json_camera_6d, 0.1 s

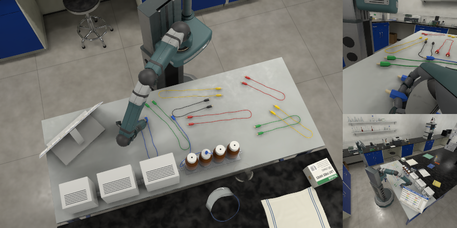R -198 49 2114, -21 -16 96, 92 -37 14, 2, tips 18 34 106, 19 57 106, 6 44 65. Base. Camera 1943, -3 -41 -91
{"arm": {"position": [-0.198, 0.049, 2.114], "rotation": [-0.331, -0.917, -0.224, 0.920, -0.366, 0.138], "gripper": 0.002, "thumb": [0.018, 0.034, 0.106], "index": [0.019, 0.057, 0.106], "middle": [0.006, 0.044, 0.065]}, "base": [0.000, 0.000, 0.000]}

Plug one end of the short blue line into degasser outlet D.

{"arm": {"position": [-0.199, 0.041, 2.096], "rotation": [-0.320, -0.921, -0.223, 0.924, -0.355, 0.143], "gripper": 0.000, "thumb": [0.020, 0.049, 0.098], "index": [0.022, 0.044, 0.100], "middle": [0.006, 0.045, 0.063]}, "base": [0.000, 0.000, 0.000]}
